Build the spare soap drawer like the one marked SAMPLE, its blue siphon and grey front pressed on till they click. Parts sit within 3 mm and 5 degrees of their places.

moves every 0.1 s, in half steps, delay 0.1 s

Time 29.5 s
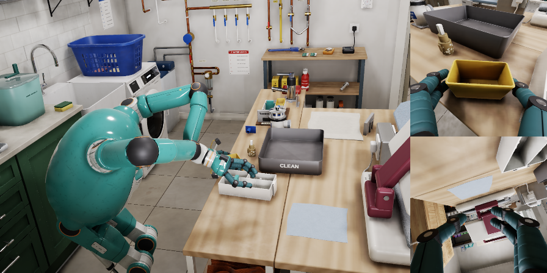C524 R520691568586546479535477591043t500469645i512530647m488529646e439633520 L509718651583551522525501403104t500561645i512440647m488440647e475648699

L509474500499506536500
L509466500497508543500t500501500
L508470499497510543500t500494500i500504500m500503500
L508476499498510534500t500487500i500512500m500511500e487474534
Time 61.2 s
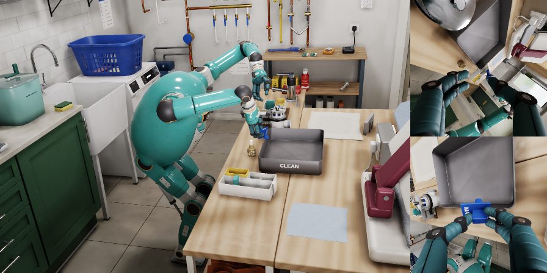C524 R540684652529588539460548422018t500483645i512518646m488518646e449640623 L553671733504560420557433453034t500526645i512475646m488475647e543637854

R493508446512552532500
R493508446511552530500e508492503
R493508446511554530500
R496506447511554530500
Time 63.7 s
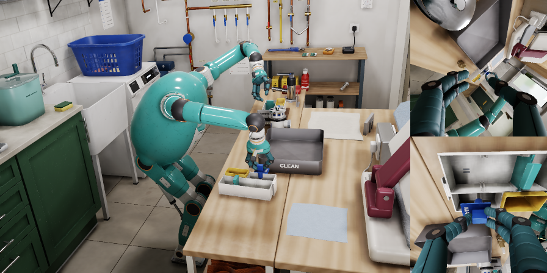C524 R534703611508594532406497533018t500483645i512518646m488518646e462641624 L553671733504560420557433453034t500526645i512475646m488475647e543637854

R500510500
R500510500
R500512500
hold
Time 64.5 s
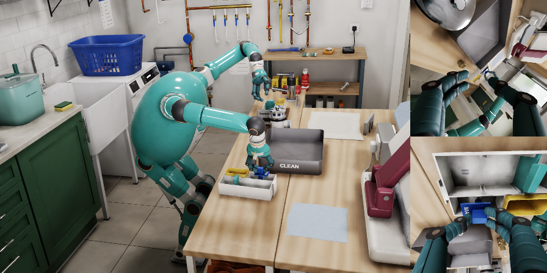C524 R534707611508594532406497533018t500483645i512518646m488518646e463642624 L553671733504560420557433453034t500526645i512475646m488475647e543637854

R500526500
R502522499
R502520499
R500518500
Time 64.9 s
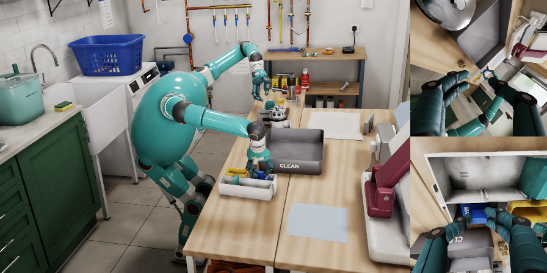C524 R535711611508594533406497533018t500483645i512518645m488518646e463643624 L553671733504560420557433453034t500526645i512475646m488475647e543637854

R500520500
R499524498
Rt500521490m500483494
hold
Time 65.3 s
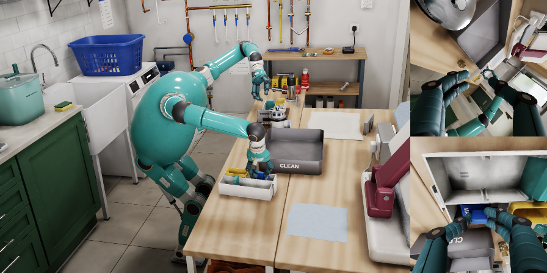C524 R534712611509594533406498533018t500483645i512518645m488518646e463644624 L553671733504560420557433453034t500526645i512475646m488475647e543637854

hold
R500522500
R500518500
R500506500
R500496500
R500494500
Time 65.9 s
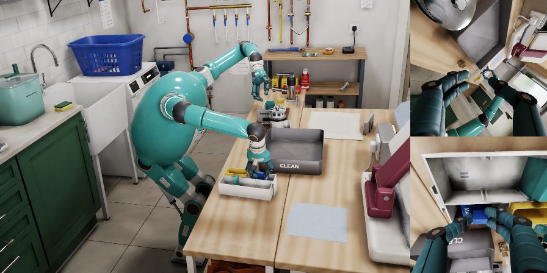C524 R535711611508594532406497533018t500484644i512518645m488519646e463643624 L553671733504560420557433453034t500526645i512475646m488475647e543637854

hold
hold
L500500500
R500498500
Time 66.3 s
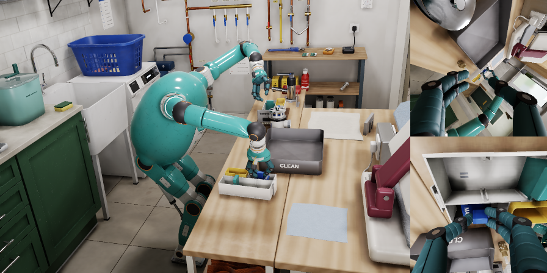C524 R534711611508594532406497533018t500484644i512518645m488519647e463643624 L553671733504560420557433453034t500526645i512475646m488475647e543637854

hold
L500500500
hold
hold
R500498500
R500496500
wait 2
R500498500
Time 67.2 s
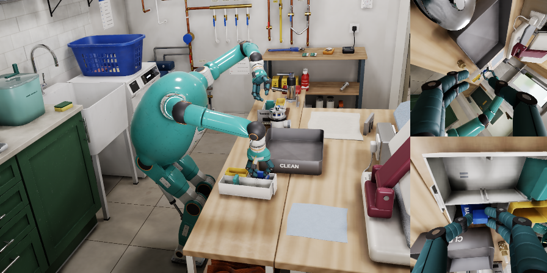C524 R535710611508594532406497533018t500484644i512518646m488519647e463643624 L553671733504560420557433453034t500526645i512475646m488475647e543637854

hold
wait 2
R500504500t500510496i500492497m500490497
R500508500t500499500i500499500m500499500
R498506501t500499500i500502500m500501500
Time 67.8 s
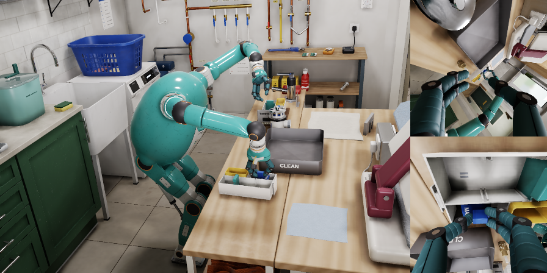C524 R535711611508594532406497533020t500482645i512519646m488520647e463643624 L553671733504560420557433453034t500526645i512475646m488475647e543637854

Rt500498500i500503500m500503500
R496500502t500498500i500504500m500504500
R496500502t500498500i500504500m500504500
Rt500498499i500502500
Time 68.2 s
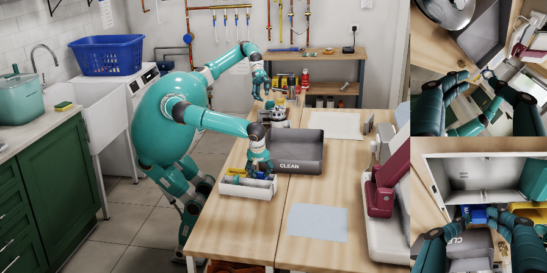C524 R534711611508594532406497533027t500479645i512522646m488523647e463643624 L553671733504560420557433453034t500526645i512475646m488475647e543637854

R498498501i500499500
R498484501i500499500
R500466500
R499448498t500501500
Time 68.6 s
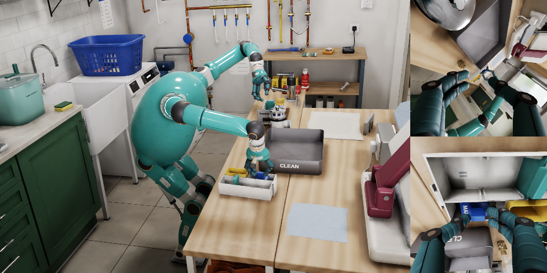C524 R534708611508594532406497533029t500478644i512522646m488525647e462643624 L553671733504560420557433453034t500526645i512475646m488475647e543637854

R498438501t500499501
R500440500t500498501i500501501
R500448500t500497501i500502501
R500460500e505482506
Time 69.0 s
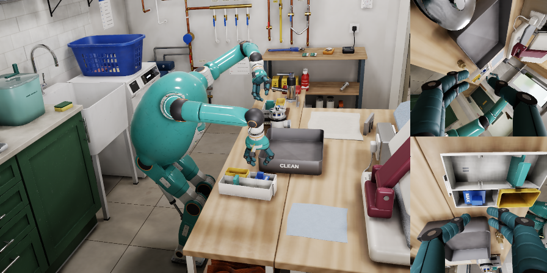C524 R534695611508594532406497533031t500476645i512523646m488525647e461640625 L553671733504560420557433453034t500526645i512475646m488475647e543637854

R500470500e504486505
R501484502
hold
hold
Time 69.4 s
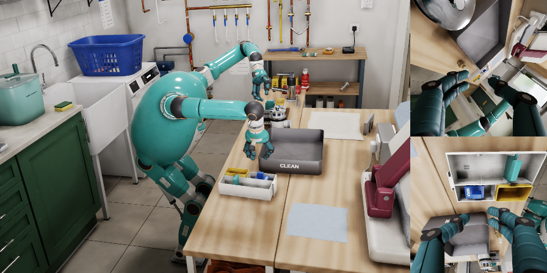C524 R534691611508594532406497533032t500475645i512524647m488525647e462638625 L553671733504560420557433453034t500526645i512475646m488475647e543637854

hold
hold
B501500495
B503500487
R499500498 B505499477
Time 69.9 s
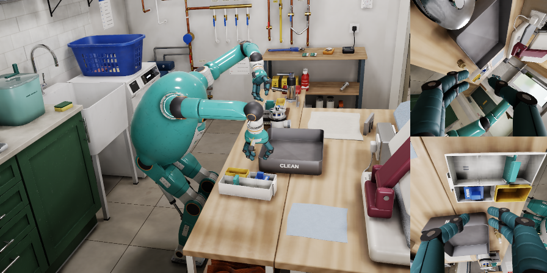C524 R532691610509594532406497535032t500475645i512524647m488525647e460638625 L553671731503560420556433452034t500526645i512475646m488475647e545637852

B508499468
B510499459
B511499451
B513499443
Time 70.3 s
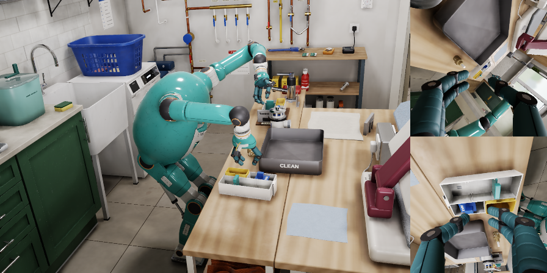C524 R517691598513594531411497545032t500475645i512524647m488525647e447638622 L552671716494560420550433446034t500526645i512475646m488475647e558637838

B515499436
B516498431
B517498427
B517498423
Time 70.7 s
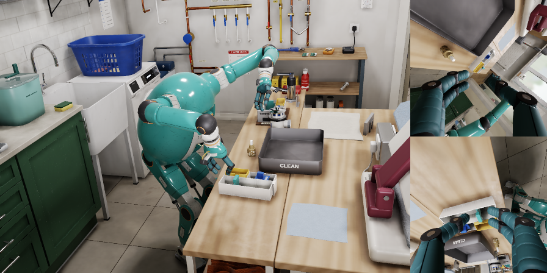C524 R483691582520594527424497565032t500475645i512524647m488525647e424638620 L545671688475560424536433435034t500526645i512475646m488475647e577637809

B518498420
B519497418
B519497418
B518498419
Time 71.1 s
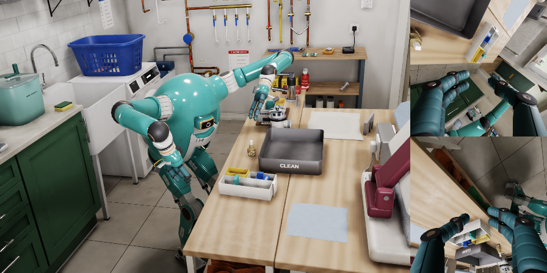C524 R450691574525594522440497580032t500475645i512524647m488525647e397638625 L533671664459560431522433429034t500526645i512475646m488475647e592637771

B518498421
B517498424
B517498428
B516498433
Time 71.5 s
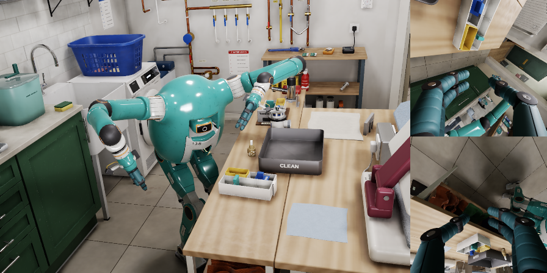C524 R413691573529594516460497591032t500475645i512524647m488525647e374638635 L515671642445560442505433426034t500526645i512475646m488475647e596637733

B514499439
B512499447
B510499454
B508499462
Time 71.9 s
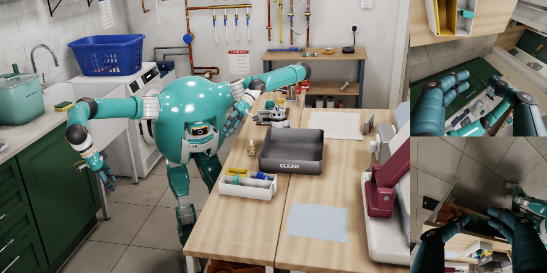C524 R387691578532594511475497597032t500475645i512524647m488525647e359638646 L499671629436560452493433426034t500526645i512475646m488475647e594637705

B507499471
B505500481
B502500491
hold
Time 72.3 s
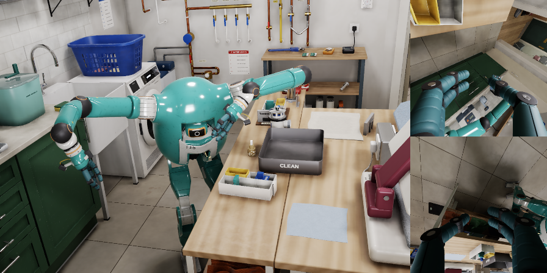C524 R378691581532594509481497598032t500475645i512524647m488525647e353638651 L492671625433560456488433427034t500526645i512475646m488475647e592637695

hold
hold
hold
L524502500504498500500
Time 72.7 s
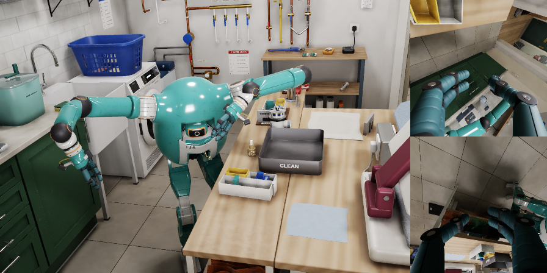C524 R378691581532594509481497598032t500475645i512524647m488525647e353638650 L492671625433560456488433427034t500526645i512475646m488475647e592637695

L550506504510496498500
L576508508514494496500
L591512512518494496500
L600512517518494496500
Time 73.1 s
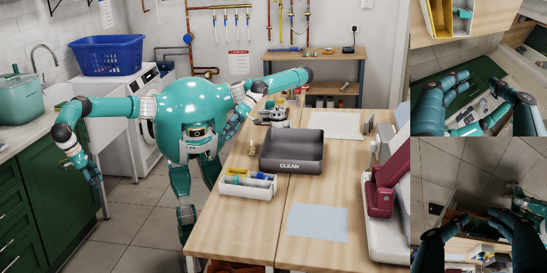C524 R378691581532594509481497598032t500475645i512524647m488525647e353638650 L507672627436565459490441420034t500526645i512475646m488475647e597639704

L599514521517494494500
L599514525517492494500
L598516528519492494500
L597516531517492494500
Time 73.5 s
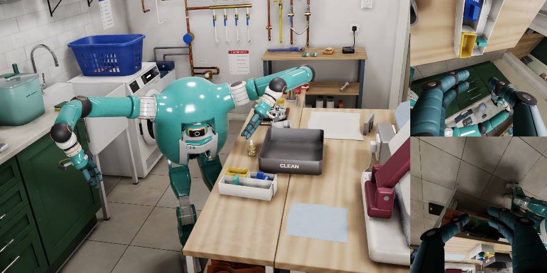C524 R378691581532594509481497598032t500475645i512524647m488525647e353638650 L529676633441573465493452413034t500526645i512475646m488475647e601641717

L597518535517492494500
L594518539517492494500
L593520541516492493500
L592522544516490493500
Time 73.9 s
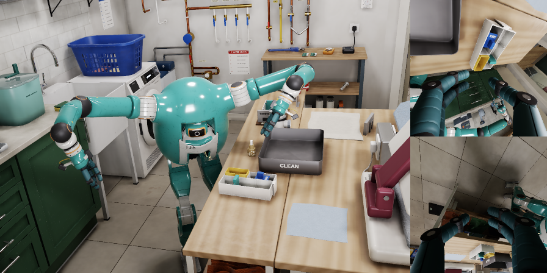C524 R378691581532594509481497598032t500475645i512524647m488525647e353638650 L550680641446579471497463407034t500526645i512475646m488475647e602642730

L591520547516490493500
L588522550516490493500
L587522553516490493500
L586522554516490493500
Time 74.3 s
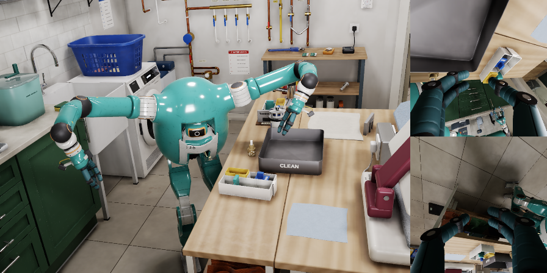C524 R378691581532594509481497598032t500475645i512524647m488525647e353638650 L569685652451584477503475403034t500526645i512475646m488475647e602642741

L584522554516490493500e497506537
L583524557517488490500
L583524557517488490500
L582526560517488490500
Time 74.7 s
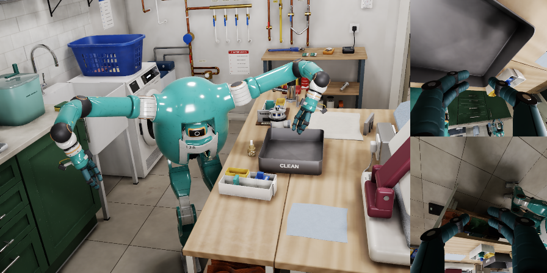C524 R378691581532594509481497598032t500475645i512524647m488525647e353638650 L588690665458589484510487401034t500526645i512475646m488475647e600643748

L580524560517488490500
L581522562519486489500
L580522560518484487500
L580522560518484485500
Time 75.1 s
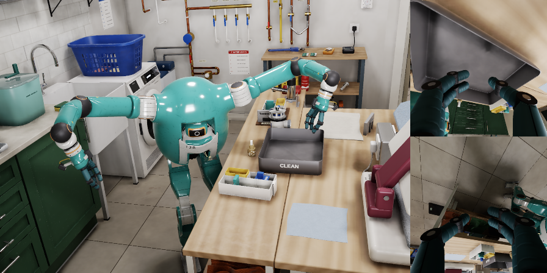C524 R378691581532594509481497598032t500475645i512524647m488525647e353638650 L605695678467594492520499402034t500526645i512475646m488475647e599642754

L581520562519484485500
L581518562519482485500e497500508
L580518560519480485500e499504507
L582516560520480482500
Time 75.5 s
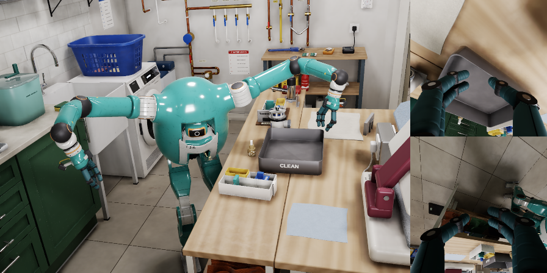C524 R378691581532594509481497598032t500475645i512524647m488525647e353638650 L623699692477597502533510406034t500526645i512475646m488475647e598641756

L584514559520480480500
L584510559521478478500
L585508556520478476500
L586504554520476476500
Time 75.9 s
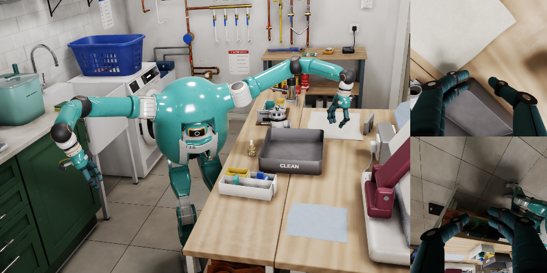C524 R378691581532594509481497598032t500475645i512524647m488525647e353638650 L641701706491599514550516415034t500526645i512475646m488475647e598640755

L588502550519476474500
L589498547517476470500e510508478
L591494547516474468500
L590488543516474468500
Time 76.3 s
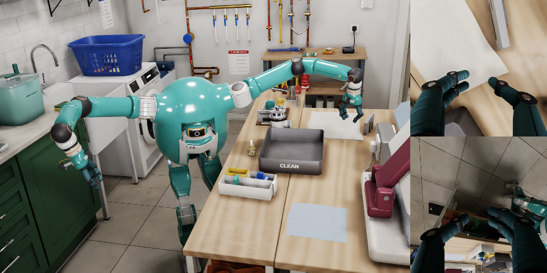C524 R378691581532594509481497598032t500475645i512524647m488525647e353638650 L661700717507596527568515428034t500526645i512475646m488475647e600641750

L589486541516474467500
L579486535512478468500
L567486527509482472500
L552488518508486479500
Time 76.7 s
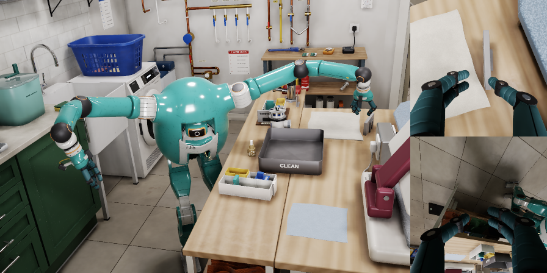C524 R378691581532594509481497598032t500475645i512524647m488525647e353638650 L678697725522590538581505442034t500526645i512475646m488475647e602643743

L539490513506490484500
L521494508504494489500
hold
hold
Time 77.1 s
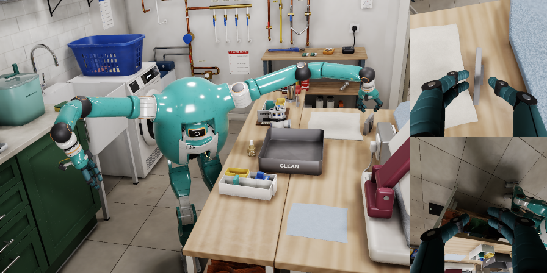C524 R378691581532594509481497598032t500475645i512524647m488525647e353638650 L684696727527586542584500446034t500526645i512475646m488475647e603645739

hold
L502520505496500502500
L506540513495502502500
L508550518493502503500
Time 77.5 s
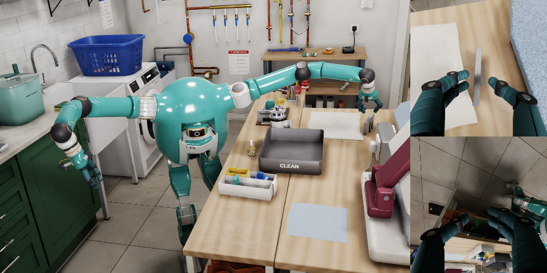C524 R378691581532594509481497598032t500475645i512524647m488525647e353638650 L684700728527588540584500446034t500526645i512475646m488475647e603645740

L509550516494500505500t500496500i500504500m500504500
L507542510t500495500i500505500m500505500
L504530505498500501500m500505500
L501516502t500495500i500505500m500505500
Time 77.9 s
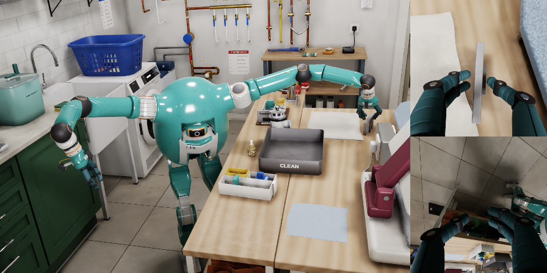C524 R378691581532594509481497598032t500475645i512524647m488525647e353638650 L686709731525589538584500445026t500522645i512479646m488479647e603647739

Lt500495500i500505500m500505500
L500500500t500495500i500505500m500505500
Lt500495500i500505500m500505500
Lt500495500i500505500m500505500
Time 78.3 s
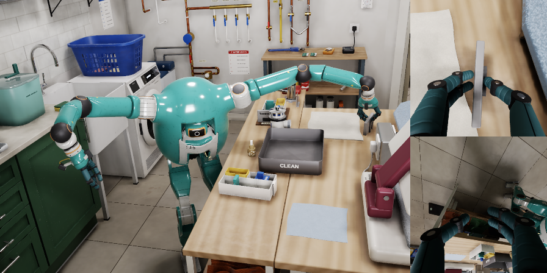C524 R378691581532594509481497598032t500475645i512524647m488525647e353638650 L686709731525589537584500445015t500516645i512484647m488484647e603647739

Lt500498500i500505500m500505500
Lt500496499i500503499m500503499
Lt500488494i500508496m500509496
L500496500t500480490i500514493m500515493
L499472498t500478489i500516493m500516493
